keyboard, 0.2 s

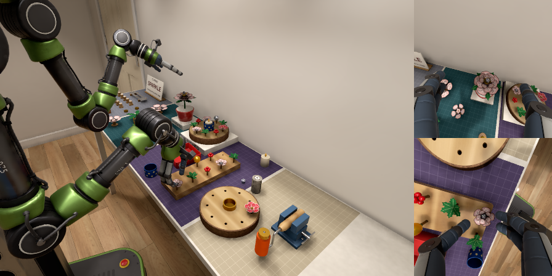R -108 517 634, 0 100 0, -51 0 -86, 44, tips 0 -31 146, 12 30 147, -12 30 147. L -182 296 1149, 52 64 56, 74 0 -68, 126, tips 0 75 145, 12 -74 147, -12 -74 147. Base. Camera 597, 0 50 86, 100 1 0

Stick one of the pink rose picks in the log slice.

R> f11 s1 e1
